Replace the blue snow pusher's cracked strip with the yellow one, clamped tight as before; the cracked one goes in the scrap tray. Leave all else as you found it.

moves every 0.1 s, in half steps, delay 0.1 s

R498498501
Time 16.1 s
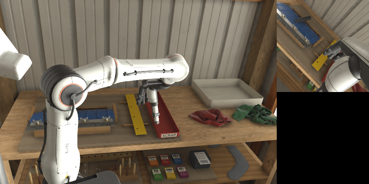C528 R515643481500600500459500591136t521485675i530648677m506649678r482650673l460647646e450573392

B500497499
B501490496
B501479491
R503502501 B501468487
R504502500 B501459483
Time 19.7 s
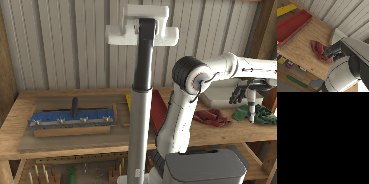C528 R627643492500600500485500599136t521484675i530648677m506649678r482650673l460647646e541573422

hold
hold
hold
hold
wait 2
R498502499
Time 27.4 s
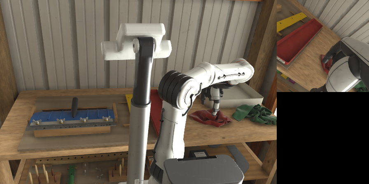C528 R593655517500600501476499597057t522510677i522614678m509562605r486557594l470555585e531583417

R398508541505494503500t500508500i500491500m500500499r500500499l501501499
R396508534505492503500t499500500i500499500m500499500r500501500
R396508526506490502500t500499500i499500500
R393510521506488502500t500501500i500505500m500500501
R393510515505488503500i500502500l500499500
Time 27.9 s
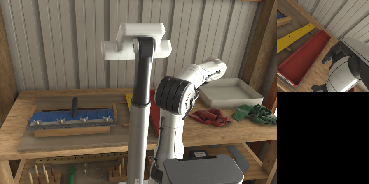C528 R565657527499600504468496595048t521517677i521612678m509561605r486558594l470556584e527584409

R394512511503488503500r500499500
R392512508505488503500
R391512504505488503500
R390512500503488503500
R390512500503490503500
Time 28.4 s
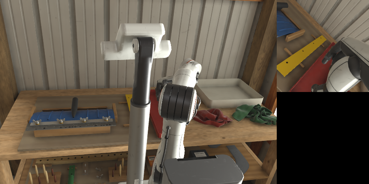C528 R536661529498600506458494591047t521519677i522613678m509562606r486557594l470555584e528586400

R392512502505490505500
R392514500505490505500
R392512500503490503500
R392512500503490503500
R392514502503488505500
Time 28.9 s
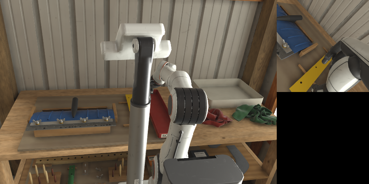C528 R504665530496600508449491586047t521519677i522613678m509562606r486557594l470555584e537586398

R392514500503488505500
R392512500505490505500
R390512500505490505500
R390512502503490503500
R392512502503490503500
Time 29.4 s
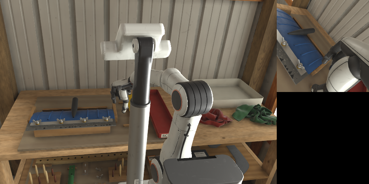C528 R474669531494599509441489580047t521519677i522613678m509562606r486557594l470555584e539584408

R399512500505490505500
R436506499503492505500
R478502498
hold
hold
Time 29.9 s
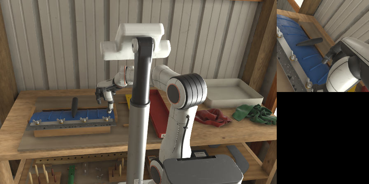C528 R460671531492599510437487577047t521519677i522613678m509562606r486557594l470555584e537583415

hold
hold
R502496501
hold
hold
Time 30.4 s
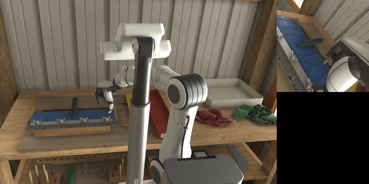C528 R460670531491599511437486577047t521519677i522613678m509562606r486557594l470555584e538583414

hold
R496538499502500501500
R492572498501500502500
R496568499
R505536503
R515514514
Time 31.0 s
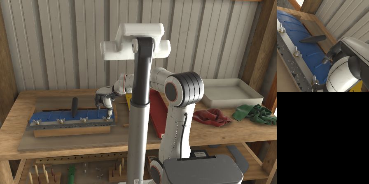C528 R459682531491599511438486577047t521519677i522613678m509562606r486557594l470555584e535583419

R520502526
R514498541
R497498549
R476498543
R458498526t499503500
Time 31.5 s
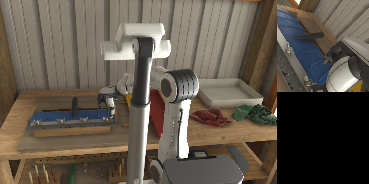C528 R460683541491599511438486577049t522517677i522613678m509562606r486557594l470555584e531584427

R451496499
R455496475t501505500
R475496456
R496500445
R524500450t504499500
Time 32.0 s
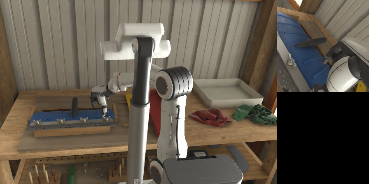C528 R450682538491599511437486577044t519523676i522613678m509562606r486557594l470555584e530584427

R544500466
R553500494t502495500
R551500520t499494500
R532498542t497494500
R511498553
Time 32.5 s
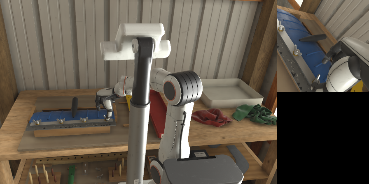C528 R460683533490599511438485577045t526521676i522613678m509562606r486557594l470555584e535583420

R483498547t496499500
R462498533t496502500
R450498507t497504500
R453498481t499506500
R468496458t502506501
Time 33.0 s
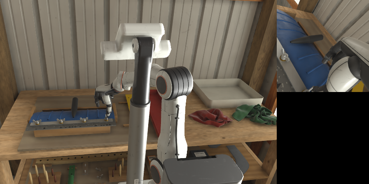C528 R455683543491599510437486577051t518515676i522613678m509562606r486557594l470555584e530584429

R489496447t504505501
R516498448t506502501
R539500461t506499500
R552500485t504496500
R553500512t501494500
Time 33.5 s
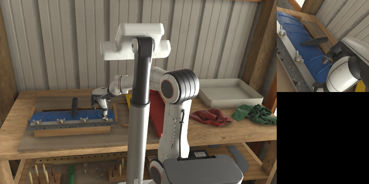C528 R454682532490599512438485577041t522525677i522613678m509562606r486557594l470555584e534583421

R538500535t499494500
R518498550t497495500
R490498551t496498500
R468498541t496501500
R453498514t497504499
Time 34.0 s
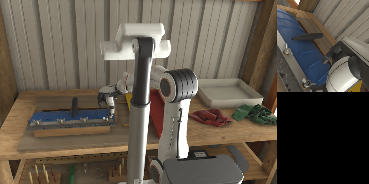C528 R460682541490599511438486577051t524515677i522613678m509562606r486557594l470555584e532583425

R449496488t499505499
R462496463t501505500
R483498448t503504500
R510498447
R533500455t505500500
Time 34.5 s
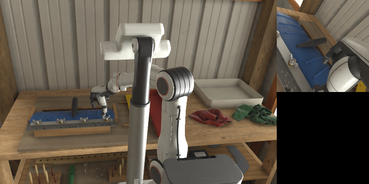C528 R450682536491599511437485577043t518523676i522613678m509562606r486557594l470555584e532583424

R549500478t503497501
R553500504t501495501
R540500529t499495501
R524500544t497496500
R510500534t496498500
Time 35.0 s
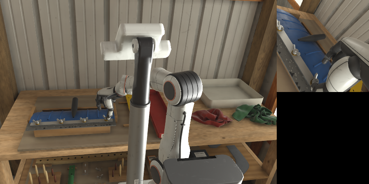C528 R460682534490599511438485577046t525520677i522613678m509562606r486557594l470555584e535583420

R505498514t496500500
Rt499501500
hold
hold
hold
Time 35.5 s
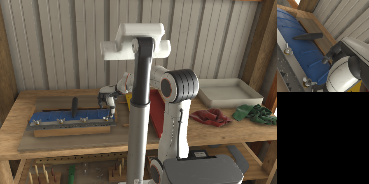C528 R461682538490599511438485577047t521519677i522613678m509562606r486557594l470555584e533583423

hold
R501498496
hold
hold
R502500501
hold
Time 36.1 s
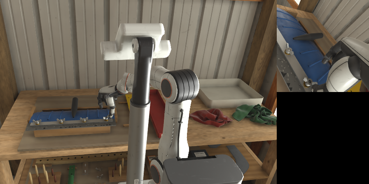C528 R461682538490599511438485577047t521519677i522613678m509562606r486557594l470555584e533583423

R503498495t501503496i500495491
R509496484t500505492
R505506472497498497500t501509484i501492483
R497528464492492492500t501508485i502491486
R496540468490490491500t500503491i502489490
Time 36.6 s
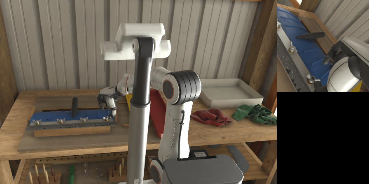C528 R462685533493599508435489575031t523529662i523602660m509562606r486557594l470555584e534583421

R503532480t501506493i501491497
R507518489t502511495i501494499
R508512492i501496499
R508510494t499499501i500499499
R505504495t499496500i500496499m500500498r500501498l500501499
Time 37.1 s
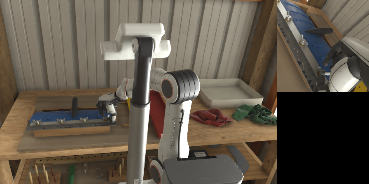C528 R463691529495600506433492574016t524540655i525593656m509562606r486557594l470555584e534583422

R502500499t500499500i500499501m500500499r500501500l500500501
Ri500500501l500500501
Rt501505498i500498499m500500499r500500499l501500499
Rt500504500i500497500m500500501r500499500l501500500
Rt500505500i500495500
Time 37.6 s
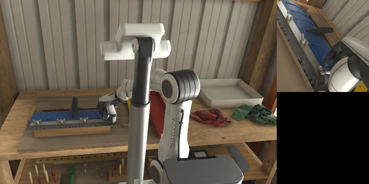C528 R463691529495600506433492574015t524540654i525591656m509562604r486557593l470555584e534583422

Ri500496501r500500501l500500501
Rt501503500i501495500
Rt501503500i501494500
Rt500503500i501494500
Rt500504500i501494500
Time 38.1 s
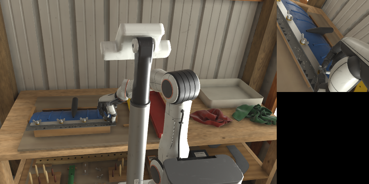C528 R463691529495600506433492574006t525545655i526583657m509562605r486557594l470555585e534583422

Rt500504500i500499499
Rt500501499i500498498
Rt500502498i500496497m500500497r500500497l500501497
Rt501503498i501494497m500499495r500500496l501501496
R502498499t500504499i501494498r500500496
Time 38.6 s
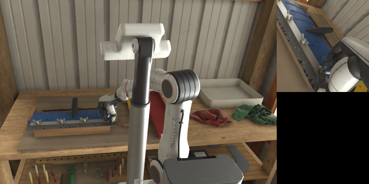C528 R463691529495600506433492574004t525546654i526581657m509562603r486557591l470556582e534583422

R502492499t500504499m500500495r500500496l501501496
R502486499m500500495r500500496
R502476499r500500496l501501497
R502470499m500500496r500501496l500501497
R502476499m500500496r500501496l500501497
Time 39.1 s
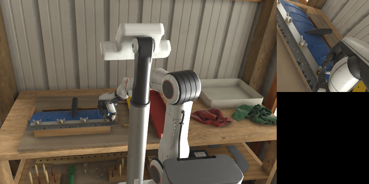C528 R463688529495600506433492574003t524547655i526581657m509561596r486557586l470557578e534583421

hold
Rm500501496r499501497l500501497
hold
R499498504
R490498530496508499500t501504498m500502498r500502498l500500499
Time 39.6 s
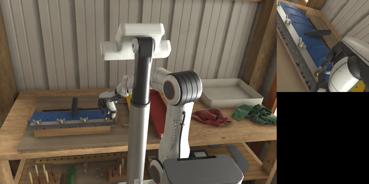C528 R463686529495600506433492574004t524547655i526581657m509562590r486558581l469559573e535583419

R478500558493518496500
R473502569491522495500
R474508566493522496500
R483530547497516497500
R492552523
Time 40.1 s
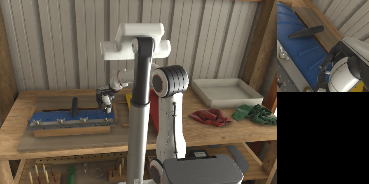C528 R457689545499600498447501585005t524546654i526581657m509564589r486560580l469559573e525585437

R498544506
R502522501t501503499i501497499r500501500
R502504499t500501500i500499500
Rt500499500i500501500r500499500
Rt500499500r500499500
